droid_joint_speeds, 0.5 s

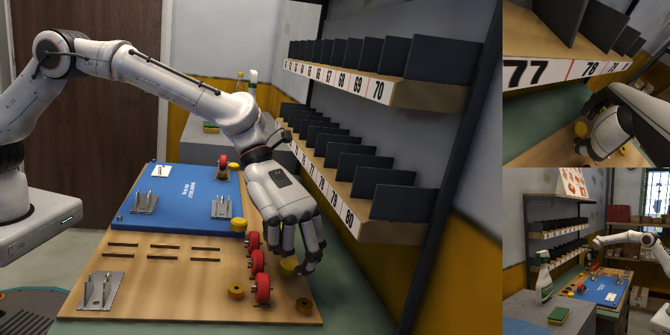R joints 1 36 69 -41 48 44, 856 -63 47, 12 7 -99, 77 -63 5, 55, tips 21 28 177, 33 104 178, 9 105 178, -14 57 94, -30 55 85. Torso joints 338. Base. Camera 888 -692 423, -20 93 -31, 96 24 12

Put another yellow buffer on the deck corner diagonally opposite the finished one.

[-0.01, 0.10, -0.12, -0.04, 0.14, -0.10, 0.60, 0.000, 0.000, 0.000, 0.000, 0.000, 0.000, 0.000, 0.000, 0.000, 0.000, 0.000, 0.000, 0.000, 0.000, 0.000, 0.000, 0.000, 0.000, 0.000]
